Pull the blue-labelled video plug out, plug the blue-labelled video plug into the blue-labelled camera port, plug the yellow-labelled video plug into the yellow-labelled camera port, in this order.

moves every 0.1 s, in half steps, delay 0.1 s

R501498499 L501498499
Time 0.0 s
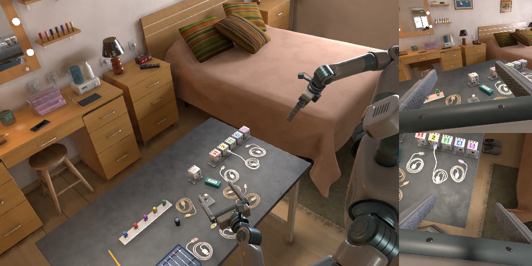C538 R590746588465590526563502578128e697683588 L486754476457507590590494543128e528772335

R501492499 L501492499
R501480499e497484503 L501480499e500482500
R503462497e497464503 L501462499e500464500
R503444497e497448503 L502444496e500448500
R502434496e497444500 L502434496e496438501
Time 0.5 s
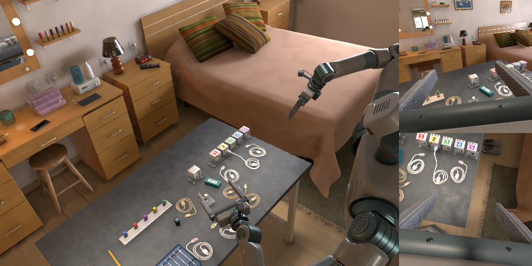C538 R590742588465590526563502578128e697681588 L486750476457507590590494543128e528769335

R500434497e496446501 L503436497e494440500
R501442499e497448503 L501442499e496444501
R501444499e497448503 L501446499e499446501
R501450499e497450503 L501448499e501450501
R503460497e497454503 L501460499e506458500
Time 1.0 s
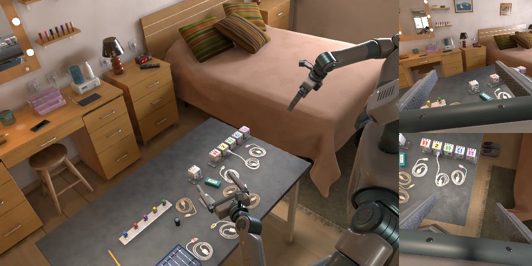C538 R590729588465590526563502578128e697669588 L486738476457507590590494543128e527757335

hold
hold
hold
hold
hold
hold
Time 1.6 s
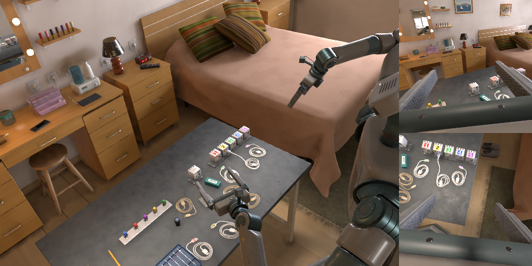C538 R590726588465590526563502578128e697663588 L486734476457507590590494543128e528752335

R486508502501500501493
R467522505501500501486
R440544511501502501500
R421558514501502501493
R420560512503502503500
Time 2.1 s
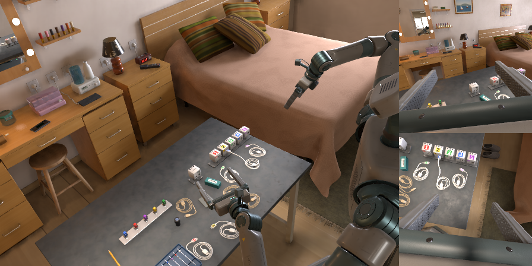C538 R584730589465590526563502578107e691667593 L487734476457507590590494543128e528752335

R433552509503502503500
R446544505e405688544
R449544503503504503493e403694530
R435560499e390690515
R421578493504504502493
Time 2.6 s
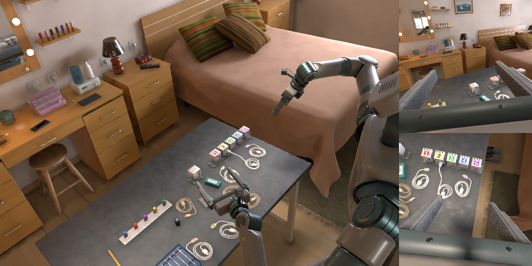C538 R570742592464589528564502577100e672699605 L487734476457507590590494543128e528752335

R410590483505502503500
R409594476505502503493
R411594478505502503500 L502498496
R409594482505502503492
R406592487505502503500
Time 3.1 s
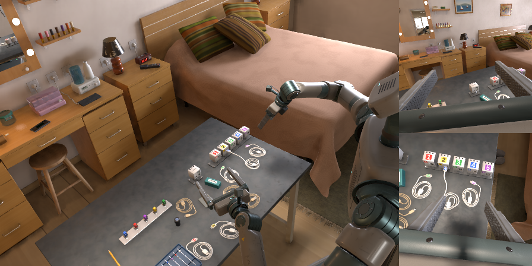C538 R551761589464588530566501575078e650729603 L486734476457507590590494543128e528752335

R403590493505502503493
R401590494504502504500e423580456
R401590497504504504493
R404586497504502504500
R409582498505502503493
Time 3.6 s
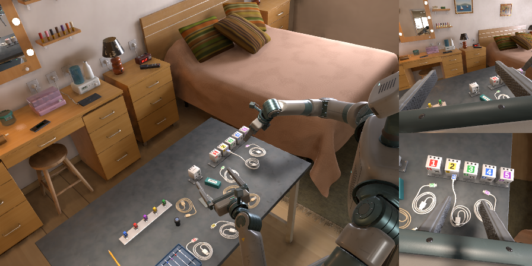C538 R530781588463587533567501574064e633747595 L486734476457507590590494543128e528752334

R421572498505502503500
R432560499504502504493
R451544499
R466528501503500503500
R482514500
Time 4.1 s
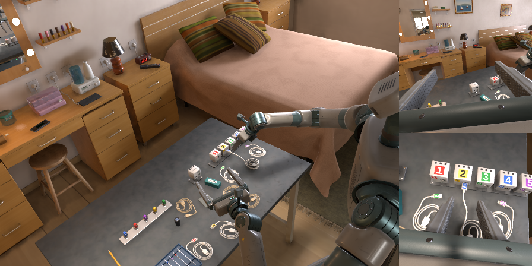C538 R515795588462586536569500573050e621755588 L486734476457507590590494543128e528752334

hold
hold
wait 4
R504496499
hold
hold
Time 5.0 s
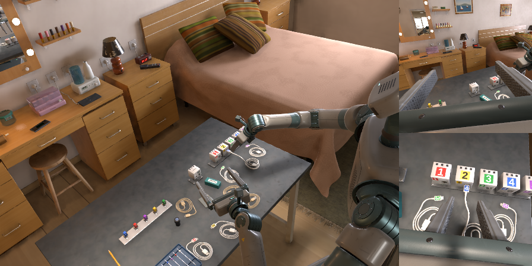C538 R514796588462585536568500573050e619756587 L486734476457507590590494543128e528752334

R501496499
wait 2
R500500500500500500491
R493514507
R485530513500500500492
R476548521
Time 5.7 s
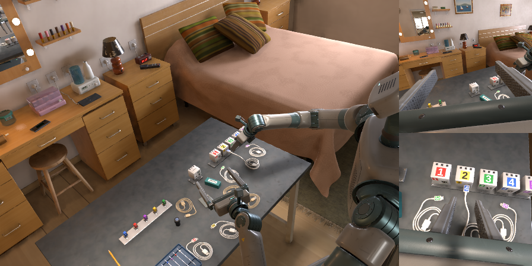C538 R514797589462585536568500573041e619756587 L486734476457507590590494543128e528752334

R472558525500498503493
R469562528
R471560528
R476548524
R482534516
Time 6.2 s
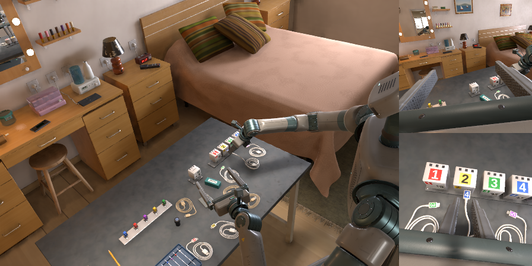C538 R507809594461585536568500573026e617759584 L486734476457507590590494543128e528752334

R490518509
hold
hold
R501498499500500500474
hold
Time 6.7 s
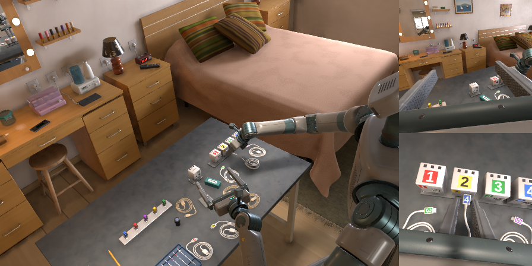C538 R505813597461585536568501573026e616760583 L486734476457507590590494543128e528752334

hold
hold
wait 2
R509498489e503508495
R517498483e510510496
R527498476e517510498
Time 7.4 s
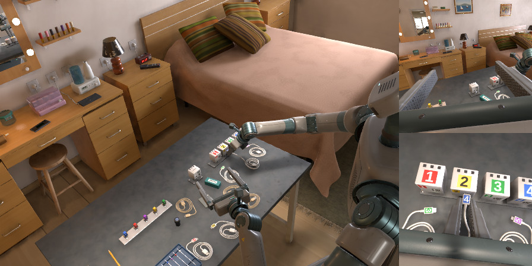C538 R505813597461585536568500573015e616760583 L486734476457507590590494543128e528752334

R534498472
R535498482
R533498500
R540500524
R549500542
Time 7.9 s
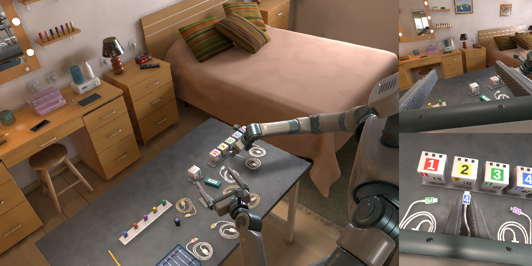C538 R511813593461585536568501573015e621762583 L486734476457507590590494543128e528752334

R563498562
R572498572
R572496578
R568498573
R556498560
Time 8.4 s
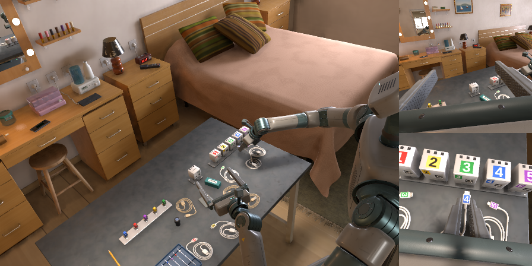C538 R523813605461585536568501573015e635756590 L486734476457507590590494543128e528752334

R543498548e540480515
R523498538
R508498533
R496498528
R487496522
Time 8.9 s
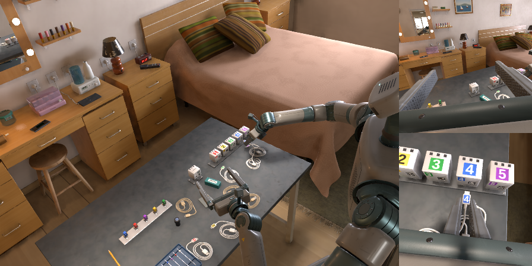C538 R531814616461585535568501573015e643751594 L486734476457507590590494543128e528752334

hold
R494496505
hold
hold
hold
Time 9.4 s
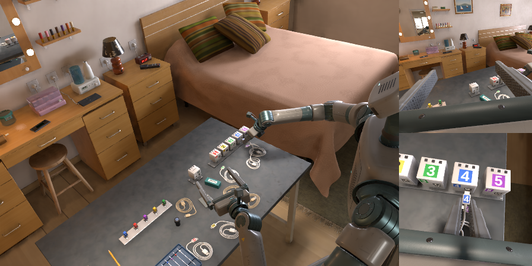C538 R530814619461585536568501573015e641751594 L486734476457507590590494543128e528752334

R500496500
hold
R499496501
R497498503
R496498504
R494496505
R494498505
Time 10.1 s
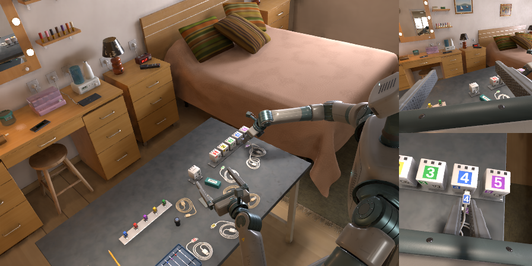C538 R529813620461585536568501573015e640751594 L486734476457507590590494543128e528752334

R493498507
R491498508
R488498511
R487498512
R487498512
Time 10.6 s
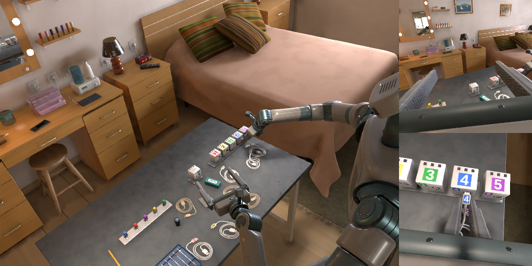C538 R528813620461585535568501573015e639751594 L487734476457507590590494543128e528752334

R490498509
R497498503
R501498499
R504498496
hold
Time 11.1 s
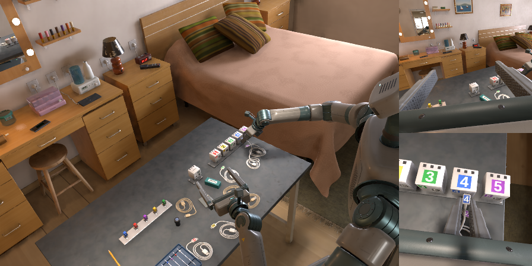C538 R528813621461585536568500573015e638751594 L486734476457507590590494543128e528752335

R504498496500498500500
hold
hold
hold
R503498495500500500525 L501510499496506501494
R505496493 L500524500490512504489
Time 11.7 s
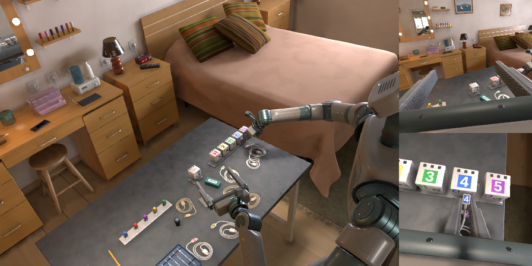C538 R528813621461585536568501574015e639751594 L486734476457507590590494543128e528752334

R510482491 L496542501483520505500
R515466487 L493554501477526504494
R521452481 L492558500476528506500e454390482
R525442477 L490554498477528504500e452384492
R528436478 L492550497479526503495e450378501
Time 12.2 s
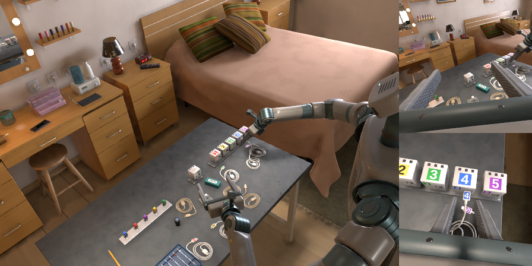C538 R530808618461585536568501574040e641749595 L485744477472518594596503528111e522738331

R527436479 L492544497480522504500
R525440480 L495540497481520503500
R521442481 L496538498484518503500
R518442484 L495536497484518503494
R516438485 L493540495481518503500
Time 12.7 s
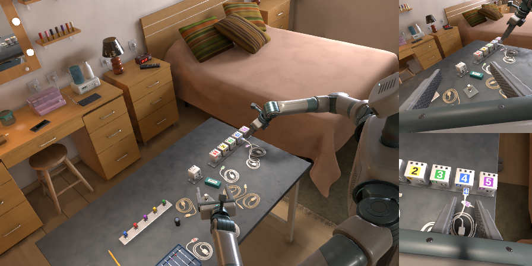C538 R535796614460585536568501574040e646742598 L484753478486529595599508512100e513714333

R515434487 L490542495480520504500
R513432488e497480508 L492546494477522504494e459370590
R510430491e494482508 L491556492474526507500e463388603
R507430493 L491566492471530507495e467406613
R504440496 L488572492468534507500e467428623
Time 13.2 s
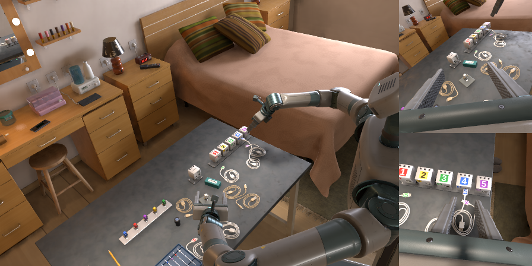C538 R537782612460585536568501574040e648737601 L481763477500542591599512495089e504687348

R503454497 L488576492466536506494e472452622
R501470499 L488576492466536506500e476474615
L489576491467536508494e478498605
L488574489467536508500e482512597
L488574489467536508495e483526593
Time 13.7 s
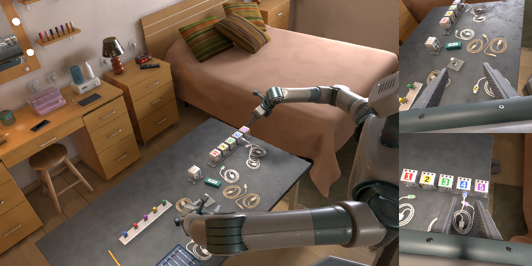C538 R538775612461585535568501574040e647734602 L478779476519562576593513466077e499678371

L485574489467534508500e485536591
L485574489468534507494e488544591
L484572491468534507500e493546592
L485570489470534508495e495552593
L485560489473530508500e497554581
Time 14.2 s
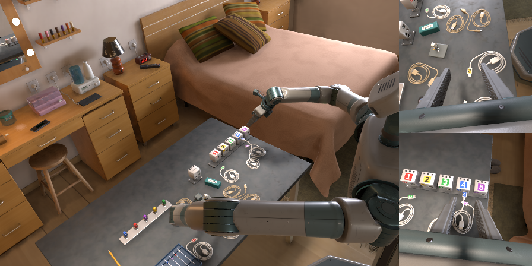C538 R538775612461585535568501574040e647733602 L475795474532578553580507441061e496684389

L486550491477526507494e500552567
L491538492483520505500e501548550
L493528493487514503500e502540533
L498516494
hold
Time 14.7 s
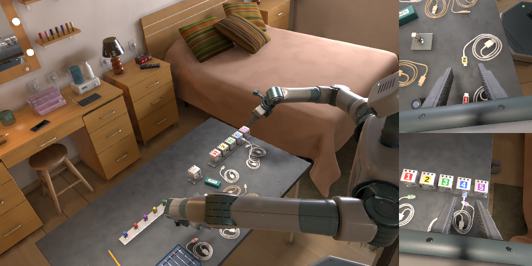C538 R538775612461585535568501574040e647734602 L472804473537586536569500428055e496693401

L500502497499502501500
hold
L501498499
hold
hold
hold
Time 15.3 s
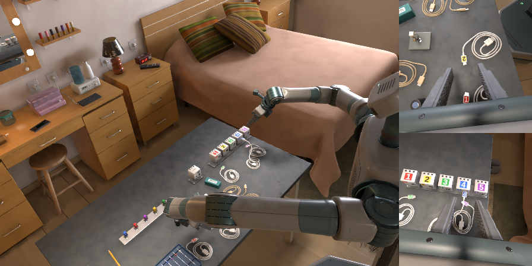C538 R538775612461585535568501574040e647734602 L472805473537586534568500427055e497695402

R500498494 L503496495
hold
hold
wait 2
L508514506500500500489
Re496504498 L515530514500500500479e500542506
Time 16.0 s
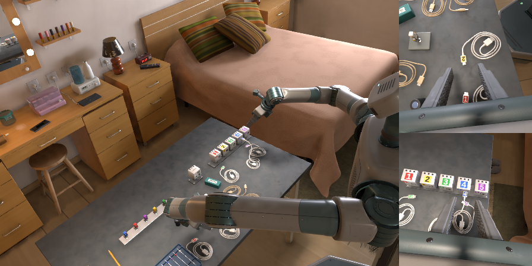C538 R538775612461585535568501574040e646734602 L472805473537586534568500427055e497694402

L524550524e501566504
L527558530500500500491e504576504
L528564531e508580506
L527560530e509578508
R501496499 L524550524e509566508
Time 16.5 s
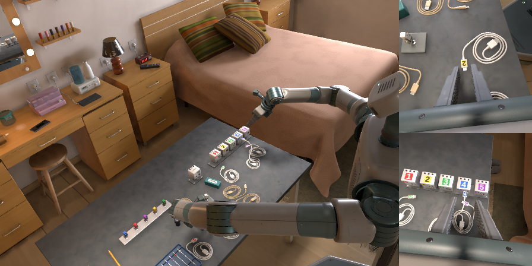C538 R538775611461585535568501574040e646734602 L477815478537586534568499427025e497705403

L517536517
L511520509
hold
hold
L503500500501500499475
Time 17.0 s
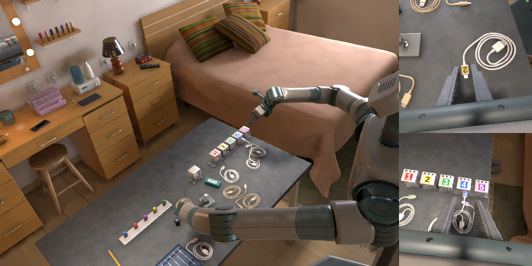C538 R538775612461585535568501574040e646734602 L480822481537587534568500427024e498714404

hold
hold
L503500497500500500500
hold
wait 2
L504480499e499498496
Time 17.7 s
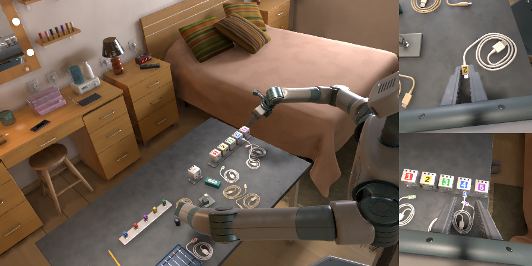C538 R538775612461585535568501574040e646734602 L480822481537586535569500427014e498714404

L503456497e497484479
L501420499503502503500e492456464
L500390497507504505500e488434460
L501372499511506506500e491416451
Re493504498 L502362496515508508500e494412449
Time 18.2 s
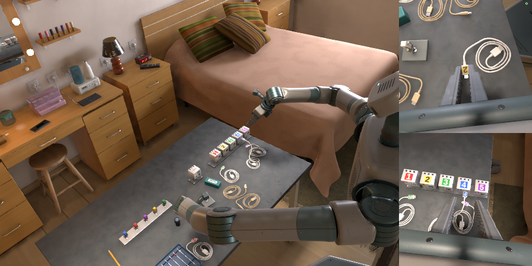C538 R537775612461585535568501574040e646734602 L480812482536586535568502427014e497707398

L502360496516510509500
L500360497518512511500
L501358499519514512500
L501358499522514513500e510430443
L503358497523514514500
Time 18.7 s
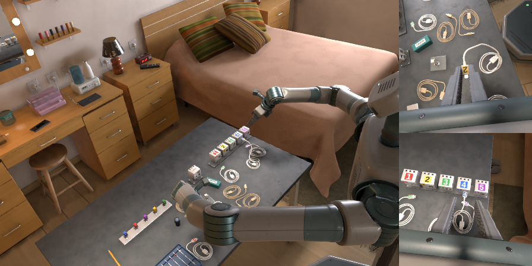C538 R538775612461585535568501574040e646734602 L480783482532585543562516423014e496688385

R502494496 L503358497523514514500
R498478486494496502500 L503358497523514514500
R490456474488492505500 L502358496523514514500e519450449
R484426458482488510500 L502358496523514514500
R479402444475484514500 L502358496523514517500
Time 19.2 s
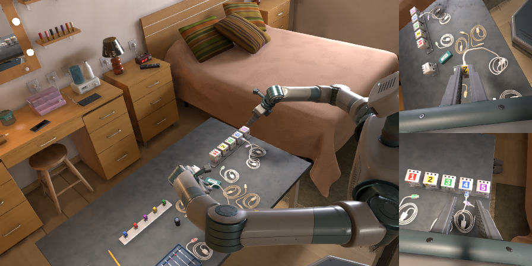C538 R537772610459585532566503575040e647733602 L480753481528580554551535422014e499675373

R476384433469480517500 L503358497525514516500
R472374429465478518500 L503358497525514516500e518468463
R472370426465478518500 L503358497523514514500
R470368425466478519500 L503358497523514514500
R472368426466478519500e452494500 L503358495522514515500
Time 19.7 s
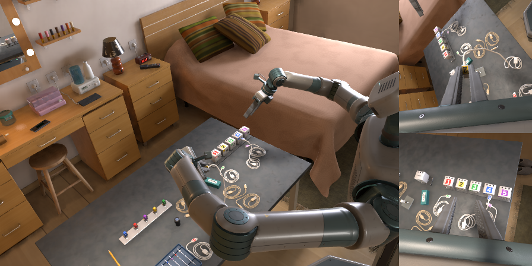C538 R531749597447584508554527580040e644727604 L480724481525572564539553425014e503666363

R473368425463478519500 L503356495525514516500e515474481
R475366426463478519500 L504356496525514516500e515472487
R475366426463478519500 L504356496525514516500
R475366426466476519500 L504356496523514517500
R475366426466476519500 L503356495525514516500
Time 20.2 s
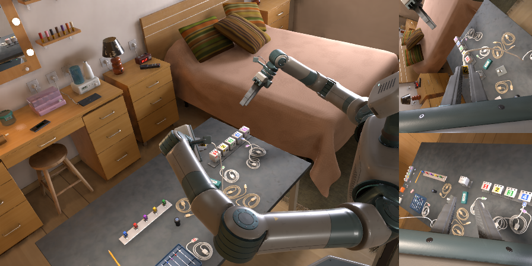C538 R525721582436574479536553576040e634725604 L480694481524564573524569432014e507660358

R476364425466478519500 L504356496525514516500e507476507
R477364426466478519500 L504358496523514514500e506472516
R477362426465478521500 L504356496525514516500e506470519
R479362428463478519500 L504356496523512517500
R479362428463478519500 L506356498525514516500
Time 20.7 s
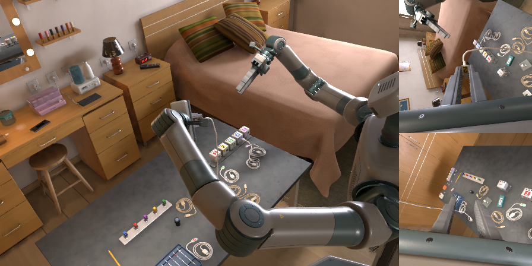C538 R519693568433556452516574565040e618721602 L480664480526553581509582443014e509654359

R480362429466478519500 L510356502525514516500
R480362429466478519500 L512356511526516517500e503470551
R481360431465478521500 L516358521527516519500e505464560
R481360431463478519500 L522364540531516520500
R483360432463478519500 L529374557533518522500
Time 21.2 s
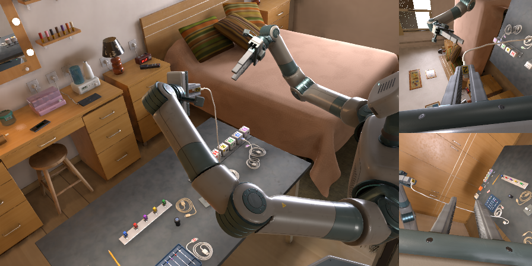C538 R514665553436532430495589545040e600716597 L482634482529542586493591458014e510647367

R483360432465480521500 L538392579533518522500
R483362432465480521500 L543414596533518522500
R483364435466480519500 L546440609531516520500
R484368437468480518503 L547462613529516517500e492508590
R486382445471482515500 L544482603523512514500e492510582
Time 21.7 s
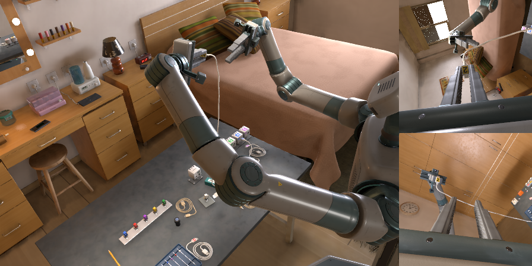C538 R509636540446504416477595519040e582709587 L489613499535527590475595482014e510643384

R490400453475486514500 L537492587519510510500e495514569
R494424463480488510500 L529496565515506508500
R496444471484492509500 L521498545510504505500
R498466483 L513498523505502503500
hold
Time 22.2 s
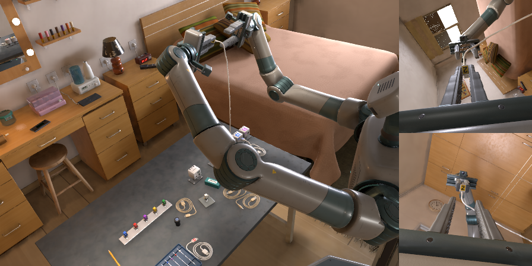C538 R506616531456485412467595500043e570703578 L496610517540518590467594496014e510645397

L504498499
hold
hold
hold
R502498496
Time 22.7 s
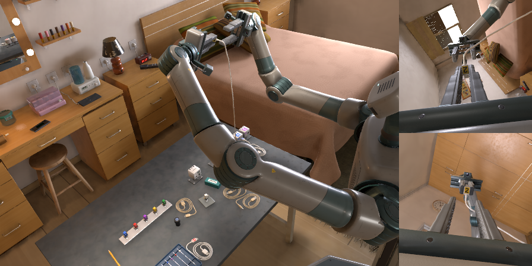C538 R506614530456482412466594498043e569703577 L497610518541517590466594498014e509645398

hold
hold
R503498495
hold
hold
